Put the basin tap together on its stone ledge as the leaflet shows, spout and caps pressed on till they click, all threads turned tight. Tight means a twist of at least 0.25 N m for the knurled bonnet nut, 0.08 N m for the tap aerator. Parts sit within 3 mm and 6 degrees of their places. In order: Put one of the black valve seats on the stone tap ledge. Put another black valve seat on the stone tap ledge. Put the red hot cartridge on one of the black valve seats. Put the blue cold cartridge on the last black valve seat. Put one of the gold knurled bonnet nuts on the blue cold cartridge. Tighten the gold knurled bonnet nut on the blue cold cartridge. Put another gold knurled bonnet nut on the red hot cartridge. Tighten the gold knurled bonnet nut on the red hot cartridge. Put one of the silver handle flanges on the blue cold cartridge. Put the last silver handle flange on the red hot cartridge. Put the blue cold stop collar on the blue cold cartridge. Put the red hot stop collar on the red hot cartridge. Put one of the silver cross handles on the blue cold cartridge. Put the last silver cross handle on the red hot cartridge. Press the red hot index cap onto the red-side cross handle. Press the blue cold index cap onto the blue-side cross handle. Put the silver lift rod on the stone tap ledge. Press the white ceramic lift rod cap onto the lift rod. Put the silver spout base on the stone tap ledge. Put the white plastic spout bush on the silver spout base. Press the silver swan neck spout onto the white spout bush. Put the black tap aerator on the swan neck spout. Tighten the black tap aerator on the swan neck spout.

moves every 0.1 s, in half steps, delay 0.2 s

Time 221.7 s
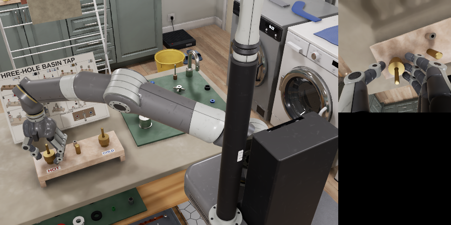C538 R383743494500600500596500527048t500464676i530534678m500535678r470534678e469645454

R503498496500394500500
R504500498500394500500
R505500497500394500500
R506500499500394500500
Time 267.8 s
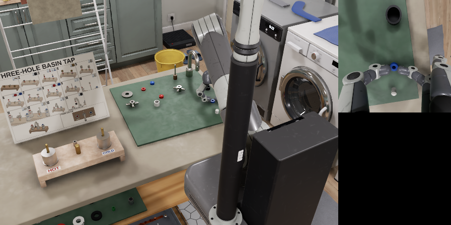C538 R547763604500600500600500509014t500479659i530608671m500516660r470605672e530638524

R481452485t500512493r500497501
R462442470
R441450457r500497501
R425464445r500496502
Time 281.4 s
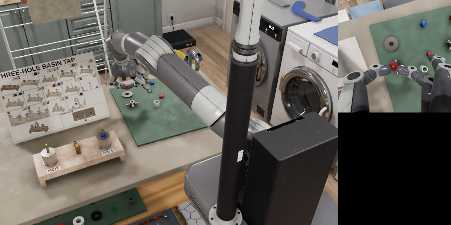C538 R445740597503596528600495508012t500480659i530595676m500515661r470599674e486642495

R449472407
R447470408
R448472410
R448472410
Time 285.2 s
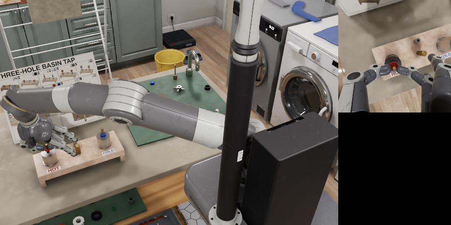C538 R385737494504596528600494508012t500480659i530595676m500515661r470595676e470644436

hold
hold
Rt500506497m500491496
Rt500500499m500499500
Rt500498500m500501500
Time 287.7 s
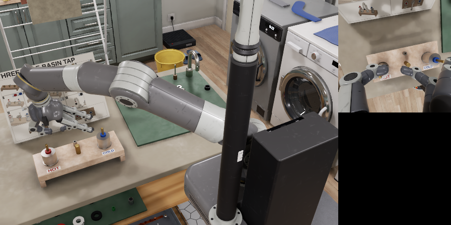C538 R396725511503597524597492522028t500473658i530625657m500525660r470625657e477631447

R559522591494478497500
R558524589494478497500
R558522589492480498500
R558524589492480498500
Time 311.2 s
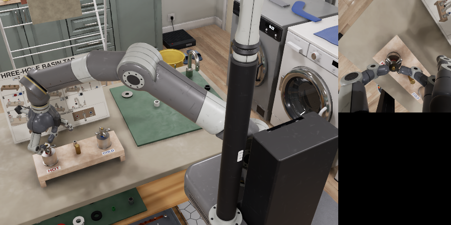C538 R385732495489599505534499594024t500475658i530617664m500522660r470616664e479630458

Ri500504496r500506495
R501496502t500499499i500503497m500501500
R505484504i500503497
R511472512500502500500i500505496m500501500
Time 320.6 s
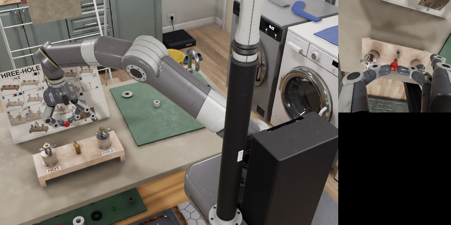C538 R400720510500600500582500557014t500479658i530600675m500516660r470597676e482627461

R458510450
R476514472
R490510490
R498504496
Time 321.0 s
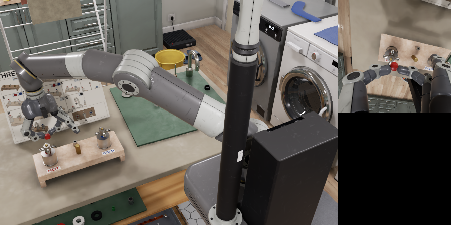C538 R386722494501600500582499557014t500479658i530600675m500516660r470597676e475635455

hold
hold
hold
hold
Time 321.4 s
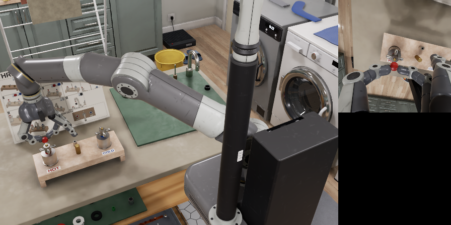C538 R386723493500600500582500557014t500479658i530600675m500516660r470597676e475635455

hold
R498508505498500501500
R498516508
R498522508499500503500
R498520505
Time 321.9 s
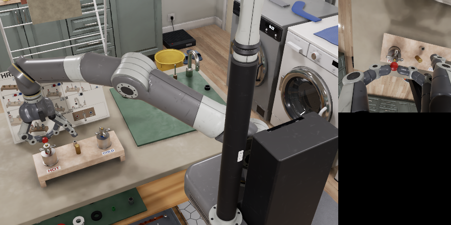C538 R385725494500600499582501557014t500479658i530600675m500516660r470597676e474636456

R501518502
R501520502
R500520500
R502518499
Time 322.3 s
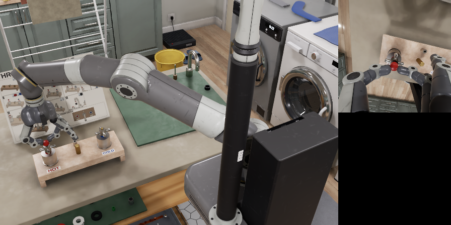C538 R385729495499600499582502557014t500479658i530600675m500516660r470597676e474637456

R502514499
Rt500513492m500482490r500499500
hold
hold
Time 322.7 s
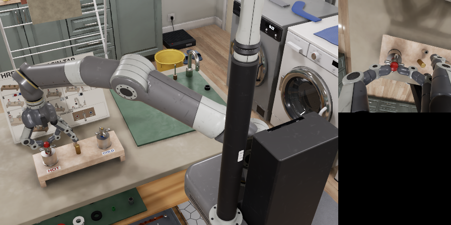C538 R385730495498600499582502558014t500479658i530600675m500516660r470596676e474637456

R501506502
R501502502
R501496502
R501492502
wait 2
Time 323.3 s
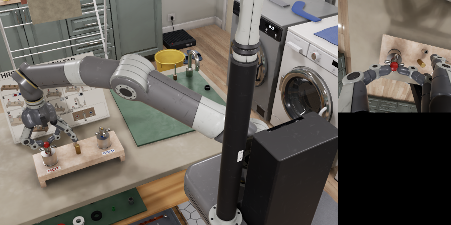C538 R385730495499600499582502558014t500479658i530600675m500516660r470596676e474637456

hold
Rt500507496m500490495r500499500
Rt500500499m500499500r500501500
Rt500498500m500502500r500501500
Rt500497500m500503500
R502500499t500495500i500506497m500506499r500506497
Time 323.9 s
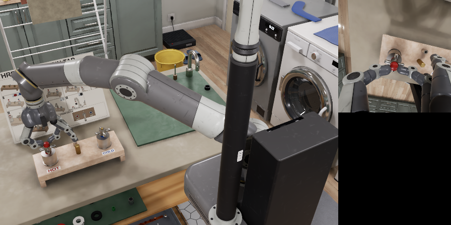C538 R385729495498600499582502557014t500479658i530600675m500516661r470596676e474637456

Rt500497500i500514491r500515491
Rt500499500i500517488r500517490
Ri500514490m500501500r500516489
Ri500512491r500514489
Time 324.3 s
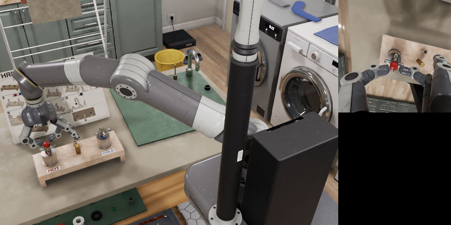C538 R385729495498600499582502557023t500475658i530611668m500521660r470609669e474637456

Ri500508494r500511492
Ri500504496r500507494
hold
Rr500502499
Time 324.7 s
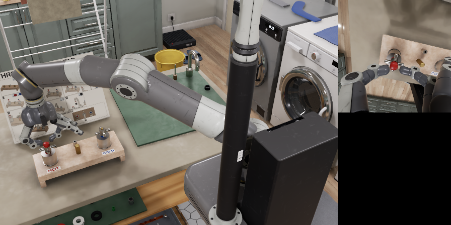C538 R385729495499600499582502557023t500476658i530623659m500522660r470623658e474637456

R505494504i500501499
R510484515500498500500
R524480537503496501500t500499500m500502500
R541484564504494503500
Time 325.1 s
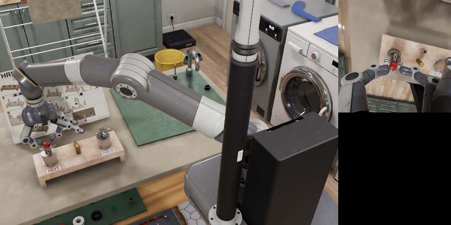C538 R386727496499600499582502558023t500476658i530624657m500522660r470625657e475636457

R551496584505494504500
R556508593506494506500t500499500
R558516592506492506500
R558518592505492504500
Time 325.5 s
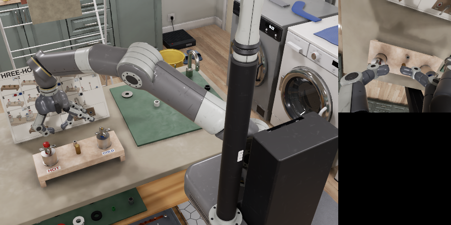C538 R396727513495600503579502562025t500475658i530624657m500523660r470625657e480629462

R558516592506494503500
R558518592506494503500
R558516592506492503500
R558516592507492505500
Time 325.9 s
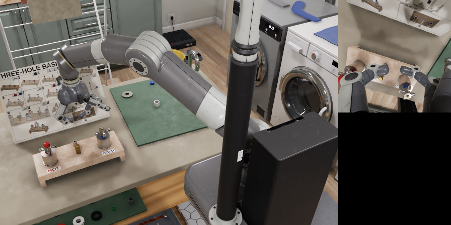C538 R409731534492599506575502566026t500475658i530624657m500524660r470625657e485626471

R558516592507494505500
R558518592506494503500
R558518592505494504500
R556518593506494506500
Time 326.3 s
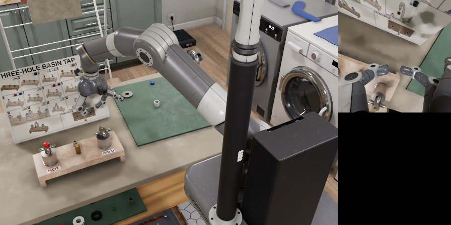C538 R419734552488599510571502570026t500475658i530624657m500524660r470625657e489626478

R559518593507492505500
R558518592506492503500
R558518592506494503500
R559516593507494505500
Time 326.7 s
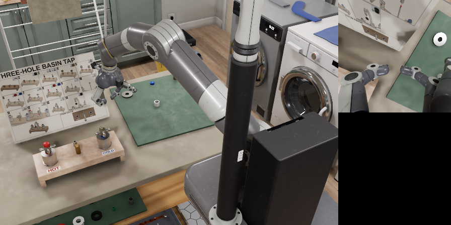C538 R433739576484598513566501575026t500475658i530624657m500524660r470625657e495629493

R558516592507494505500
R558516592509494504500
R556518593509492504500
R556518593507492505500
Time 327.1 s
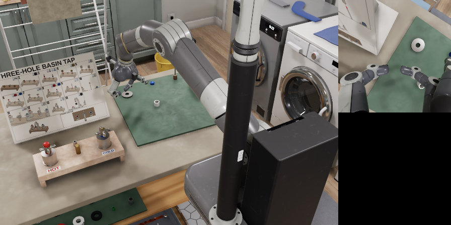C538 R446742597481597517562498578026t500475658i530624657m500524660r470625657e502634506

R559518593507494505500
R558518592507494505500
R558518592506494503500
R558518592508494502500
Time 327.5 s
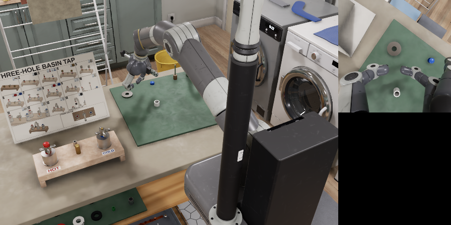C538 R458746617477595521558497582026t500475658i530624657m500524660r470625657e510644519

R557520590509494504500
R554520589509494504500
R546522573506496503500
R527524547505498504500
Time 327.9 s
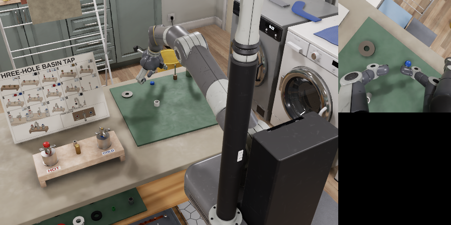C538 R470751638474593524553493584026t500475658i530624657m500524660r470625657e518660531

R512516523504498503500
R504506507
hold
hold
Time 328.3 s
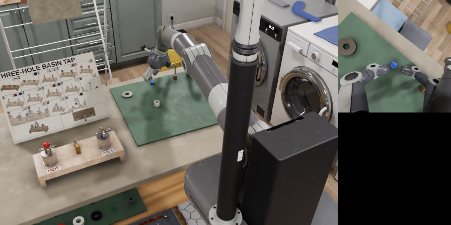C538 R474754644472593525552493585026t500475658i530624657m500524660r470625657e522669535

hold
R500500500
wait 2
R500508500
R500520500
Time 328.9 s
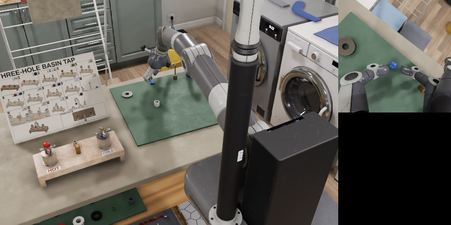C538 R474754644472592526552492585026t500475658i530624657m500524660r470625657e522669534

R500530500
R500532500
R500528500
R499522498
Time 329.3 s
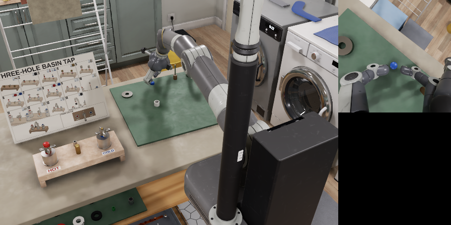C538 R474759644472593525552492585026t500475658i530624657m500524660r470625657e522672535

R500510500
hold
hold
Rt500504500m500496500
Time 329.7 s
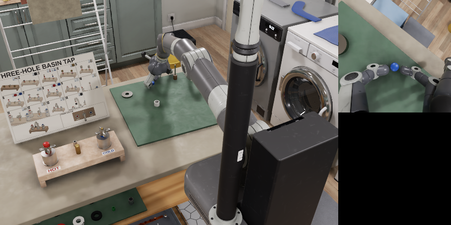C538 R474763644472593525552493585026t500475658i530624657m500524660r470625657e522674535

Rt500505500m500495500
Rt500505500m500495500
Rt500504500m500495500
Rt500503500m500495500
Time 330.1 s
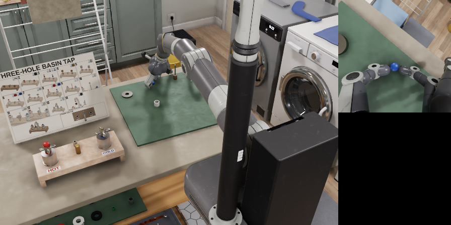C538 R474763644472592526552492585018t500479658i530624657m500519660r470625657e522674535

Rt500503500m500495500
Rt500501499m500496498r500499501
Rt500505496i500495505m500489493r500496503
Rt500509493i500493506m500483489r500493506
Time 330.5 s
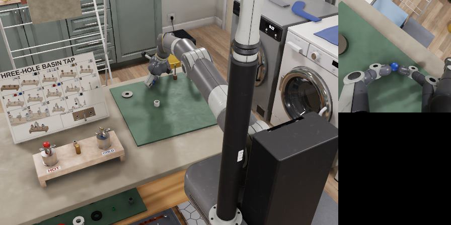C538 R474763644472592526552492585014t500480659i530624657m500517661r470625657e522674535

Rt500511493i500493506m500482489r500493506
Rt500513493i500492506m500481489r500492506
Ri500492506r500492506
Ri500492506r500492506
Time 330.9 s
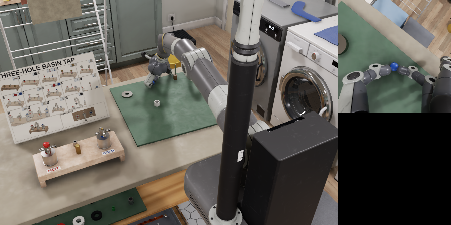C538 R474763644472592526552492585014t500479658i530617664m500516660r470617664e522674535

Ri500492505r500492505
Ri500492505r500492505
R499500498
R499488498i500493504r500492505
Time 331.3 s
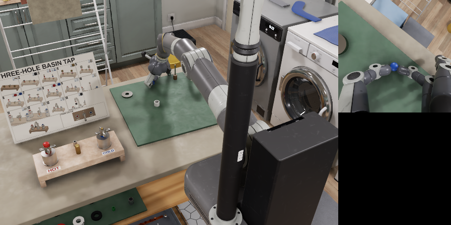C538 R474763644472592526552492585014t500479658i530606671m500516660r470611668e522673535

R497470495
R493450479r500493504
R489440458
R481448435i500498501r500496502
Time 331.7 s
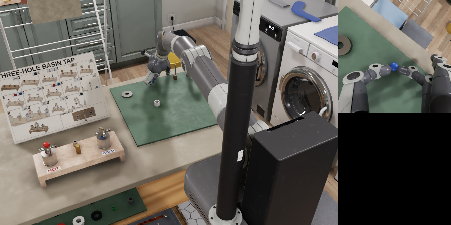C538 R474758643472592526552492585014t500479658i530601674m500516660r470604672e522671535

R474466417
R471474407r500497501
R471474402
R471474402i500498500r500497501
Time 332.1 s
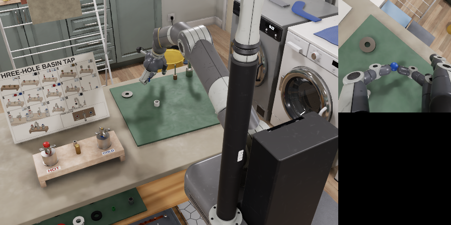C538 R468748625471592526552492585014t500479658i530599675m500516660r470599675e519642523

R469474403r500496501e480432436
R469476403i500498501r500497501
R471476402i500498501
R471474402
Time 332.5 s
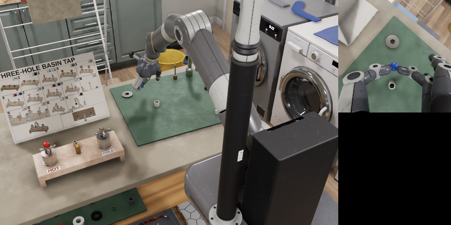C538 R462742604471592526552492585014t500479658i530597675m500516660r470594676e515626508

R469474403
R469476403
R469476403
R471474402
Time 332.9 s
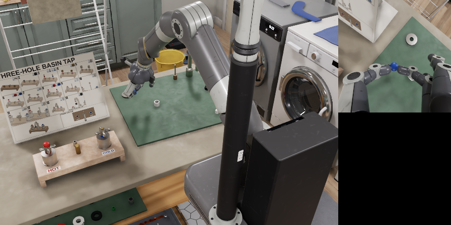C538 R456737582471592526552492585014t500479658i530595676m500516660r470594676e514615494

R471474402
R468474401
R469476403
R469476403
